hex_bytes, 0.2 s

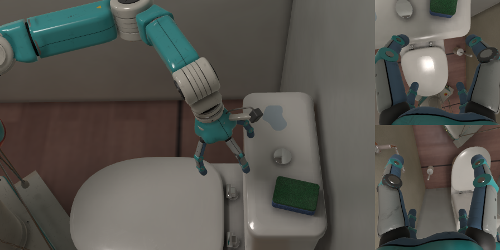R -451 867 288, 0 100 0, 78 0 62, 126, tips 0 -73 123, 72 0 123, 0 72 123, -72 0 123. L 20 1002 540, 26 95 -19, 56 -30 -77, 114, tips 0 64 123, 64 0 123, 0 -64 123, -64 0 123. Camera 1125, -5 85 52, 100 6 0

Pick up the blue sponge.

8008008008008008000008008008008008008008008008008008008008899039187E785061E172800800800800800800800800800800800800
